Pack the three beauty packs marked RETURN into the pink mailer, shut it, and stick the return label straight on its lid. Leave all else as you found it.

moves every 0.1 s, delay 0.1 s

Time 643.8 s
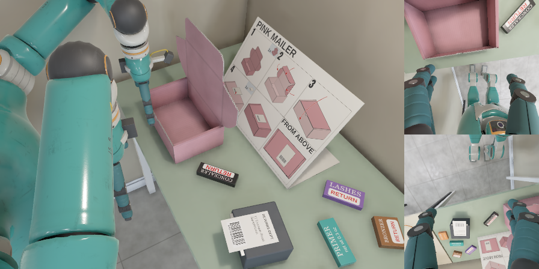C550 R460621331500600501475499597126t500425646i512574647m488574647e465580258 L460643402501600500526500403126t500575645i512426647m488426647e422597465

hold
R500497500e505503502 L500497500e502504500
R499490500500500499500e512506506 L500490500e506506500
R500482500e514504509 L500482500500500499500e507503499
R500476500e513500510 L500475500e507499497
R499475500e510496510 L499474500e506495496
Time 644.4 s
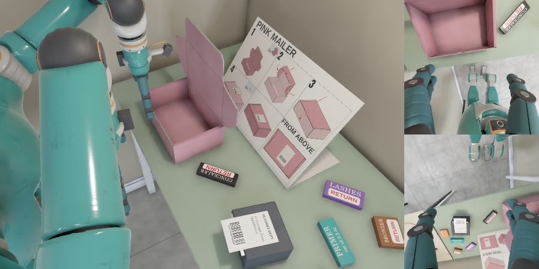C550 R459613331501600501475499597126t500425646i512574647m488574647e470582261 L460635402502600500526500403126t500575645i512426647m488426647e425598464

R499477500500500499500e507492508 L500477500e503491496
R500479500e504490506 L500480500e502488496
R501481500e503491506 L500481499e501489496
R501485500e504494506 L500485500e501492497
R501489500499500501500e503495504 L500490500e499494498
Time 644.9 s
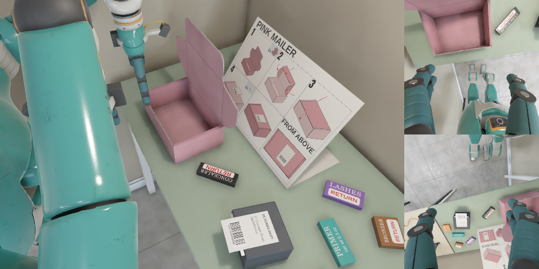C550 R459602331501600501475499597126t500425646i512574647m488574647e473577265 L460623402502600501526500403126t500575645i512426647m488426647e426593462

R502497501e504501504 L501498500500500501500e500500498
R501502500500500501500e504506503 Le502506499
hold
hold
hold
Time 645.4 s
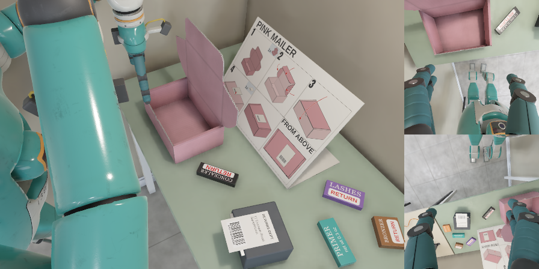C550 R460601331500600501475499597126t500425646i512574647m488574647e474578266 L460623402501600501526500403126t500575645i512426647m488426647e426594462

hold
B500498502
B501495506
B502492510
B503488514
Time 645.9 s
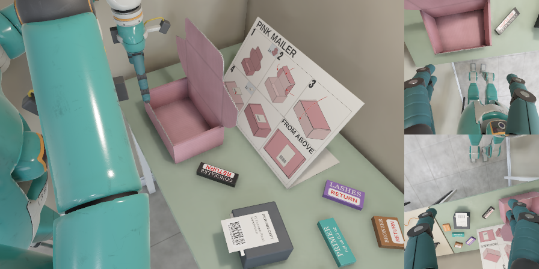C550 R461601331500600501473499596126t500425646i512574647m488574647e476578266 L460623402501600501527500404126t500575645i512426647m488426647e425594461

L500500500 B504484518
B505480522
B506477526
B507475529
B508473532
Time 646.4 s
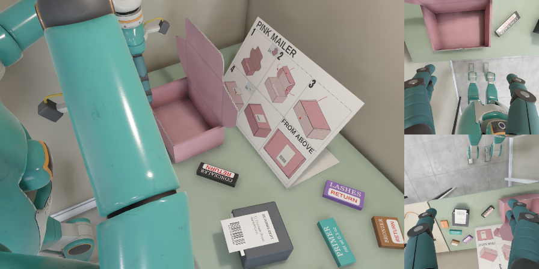C550 R467601329500600501465499594126t500425646i512574647m488574647e488578266 L460623400501600501536500407126t500575645i512426647m488426647e420594456

B508470535
B509468538
B509466540
B510465541
B510463543
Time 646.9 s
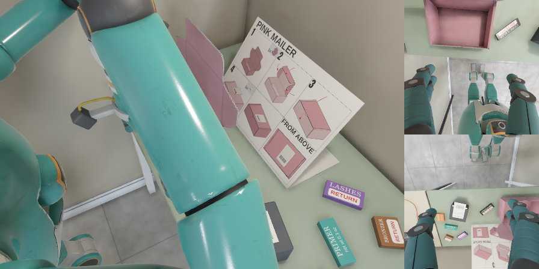C550 R478601328500600501452499587126t500425646i512574647m488574647e508578269 L460623397501600501549500413126t500575645i512426647m488426647e413594447

B510463543
B511462544
B511462544
B510463543
B510464543
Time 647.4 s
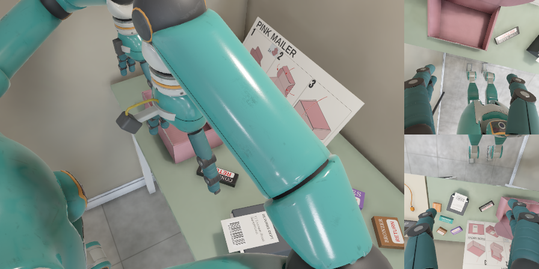C550 R491601329499600501438499578126t500425646i512574647m488574647e530578275 L462623394500600501563500422126t500575645i512426647m488426647e407594435

B510465542
B510466540
B509467537
B508470535
B507472533
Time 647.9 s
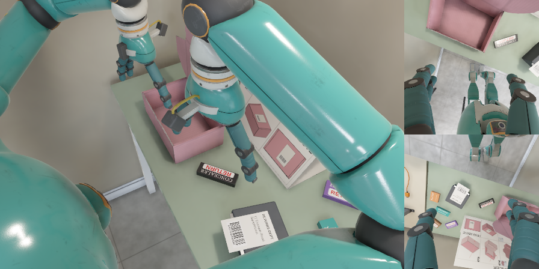C550 R502601332499600501427499568126t500425646i512574647m488574647e549578285 L463623391500600501574500433126t500575645i512426647m488426647e403594423

B507475530
B506477527
R500500501 B505480523
B504484519
B503487515
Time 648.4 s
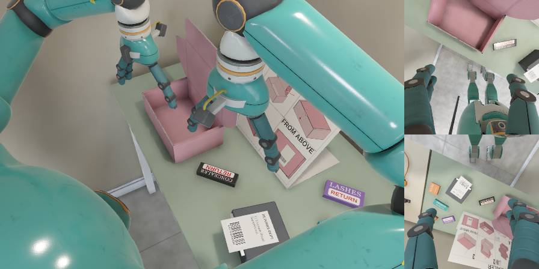C550 R508601334499600501420499560126t500425646i512574647m488574647e560578292 L464623390500600501580500440126t500575645i512426647m488426647e401594416

B502491510
B502495506
hold
hold
hold
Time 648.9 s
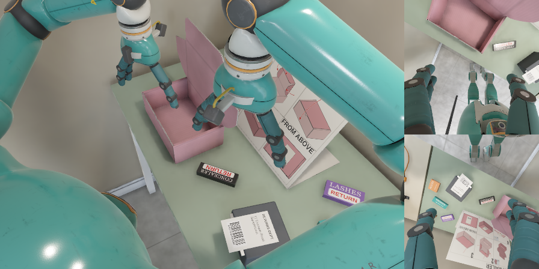C550 R510601335499600501419499559126t500425646i512574647m488574647e562578294 L464623390500600501582500442126t500575645i512426647m488426647e401594414

hold
hold
hold
hold
R502501500t500501500i500499500m500499500 L500500502500499500500t500499500i500501500m500501500
R512508499500504500500t500509500i500491500m500491500e506499483 L500502513500495499500t500491500i500509500m500509500e490492499
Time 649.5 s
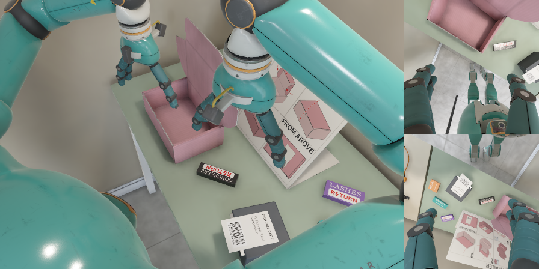C550 R510601335499600501419499559126t500425646i512574647m488574647e562578294 L464623390500600501582500442126t500575645i512426647m488426647e401594414

R524516499501507501500t500512500i500488500m500488500e510497466 L500505527500491498500t500488500i500512500m500512500e480485498
R534523498503510502500t500511500i500489500m500489500e512498451 L500506538500487497500t500489500i500511500m500511500e475483497
R541528498504512503500t500508499i500490499m500490499e511503445 L499507545500484496500t500492500i500511500m500511500e478489496
R544530498505513504500t500507500i500491500m500491500 L499507548500482496500t500493500i500511500m500511500e483497498
R545530498506513505500t500506500i500496500m500496500 L499507549500482497500t500494500i500511500m500511500
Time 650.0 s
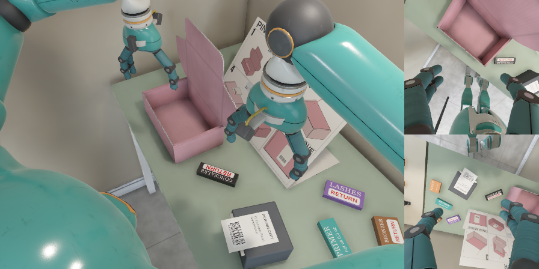C550 R527613334496600505430494571101t500439646i512558647m488558647e568580269 L464626408505600501592496462102t500561646i512442647m488442647e390588413

R546530498506512505500t500502501i500498500m500498500 L499507549501482497500t500494500i500511500m500511500
R545531498506512505500t500510501i500488500m500488500 L499509549501482496500t500493500i500511500m500511500
R544530499505513504500t500501500i500498500m500498500 L499508550501483496500t500493500i500511500m500511500
R545530499503513504500t500502499i500498500m500498500 L500508551501483496500t500492500i500511500m500511500
R545529499501513503500t500498499i500505500m500505500 L503507551500483496500t500492500i500512500m500512500
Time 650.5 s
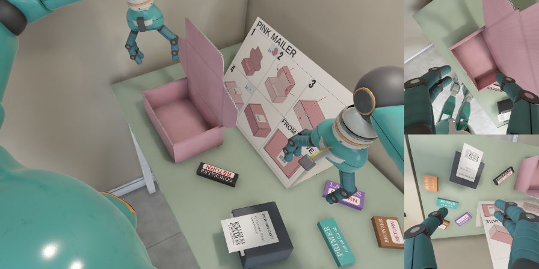C550 R552630333490598517451480585086t500447647i512550647m488550647e567586249 L464630436511599503599490495075t500551646i512458647m488458647e389591414

R546530498499514502500 L507507550500483496500t500491500i500512500m500512500
R545529499497514501500 L514504543500483495500t500491500i500512500m500512500
R545528499495514499500 L521501535500483495500t500491500i500513500m500513500
R545528499493514498500 L526498526500483496500t500489500i500506500m500506500
R545529498492515497500 L528496518500484496500t500488500i500506500m500506500
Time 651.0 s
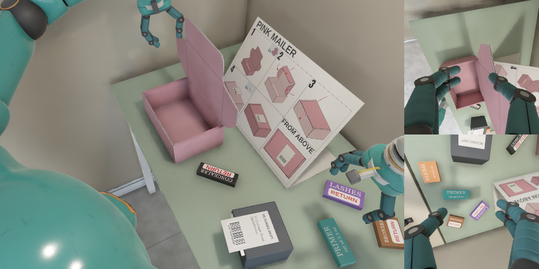C550 R577646332492599514475484596091t500446646i512553647m488553647e569591251 L471632460517598506594482527045t500538646i512476647m488476647e404593414

R545529499492515496500 L524496513501487497500t500487500
R545528499493514496500 L517497508501491498500t500497499i500502499m500502499
R544527499494514497500 L508499504501495499500t500491497i500508498m500508498
R541527499496513497500 Lt500495500i500501500m500501500
R532521500498510498500 Lt500493499i500504499m500504499
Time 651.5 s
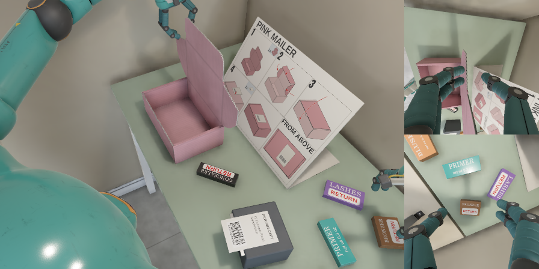C550 R602662330498600501502499600091t500446646i512553647m488553647e572600262 L480631465520598510587478544025t500524645i512482646m488482646e413592412

R523514500499507499500 Lt500487496i500509497m500509497
R512507500500504499500 Lt500500501i500498500m500498500
hold
R500500500 Li500493502m500493502
hold
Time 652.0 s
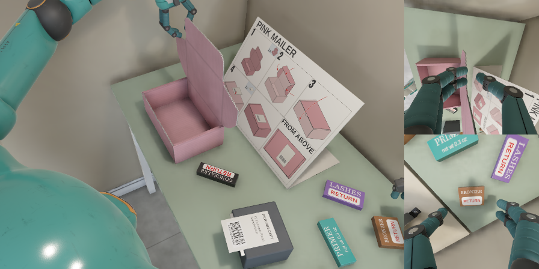C550 R610667330500600500511500599091t500446646i512553647m488553647e572602266 L480631465520597510587478544020t500520645i512482646m488482646e413592412

R500502500 Lt500501500
R499512501
R499523501
R499530500e500509502
R499531501e500509504
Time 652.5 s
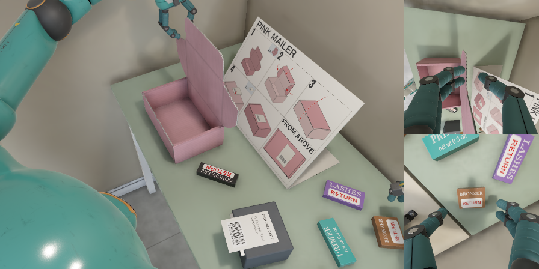C550 R610674330500600500511500599091t500446646i512553647m488553647e572606266 L480631465520597510587478544024t500521646i512480646m488480646e413592412

R499527501
R499523500
R499520500
R500517500
R500510500
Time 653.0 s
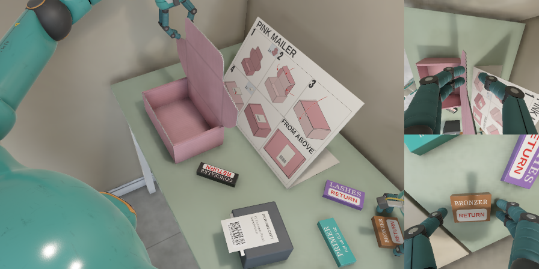C550 R610688330500600500511500599091t500446646i512553647m488553647e572611268 L480631465520597510587478544024t500521646i512480646m488480646e413592412

R500503500
hold
Rt500507500i500497500m500497500
Ri500496500m500496500
hold
Rt500501500i500496500m500496500
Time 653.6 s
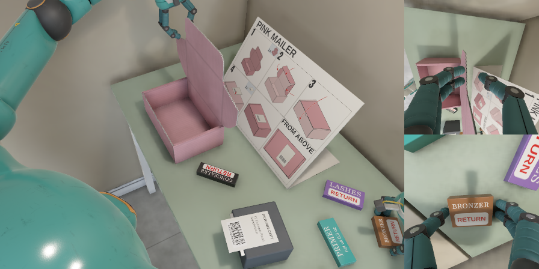C550 R610690330500600500511500599081t500452646i512550647m488550647e572611268 L480631465520597510587478544024t500521646i512480646m488480646e413592412

Ri500496500m500496500
Ri500496500m500496500
Rt500502500i500496500m500495500
Ri500495500m500495500
Rt500503500m500495500
Rt500503500i500495500m500495500
Rt500498500i500495500m500495500
Rt500501500i500499500m500499500
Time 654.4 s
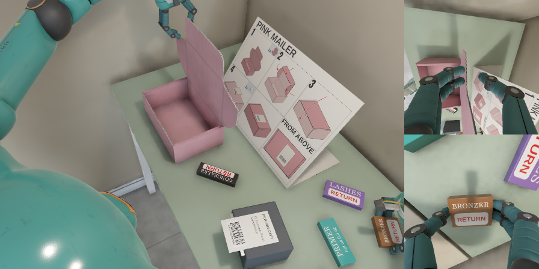C550 R610690330500600501511500599073t500453646i512543647m488543647e572611268 L480631465520597510587478544024t500521646i512480646m488480646e413592412

Rt500507500i500496500m500496500
Rt500514499i500493499m500493499
Rt500515499i500491499m500491499
Rt500515499i500489499m500489499
Ri500488499m500488499
hold
Rt500514498
R500498500
R500486500
R499471500
R493459502500499500500
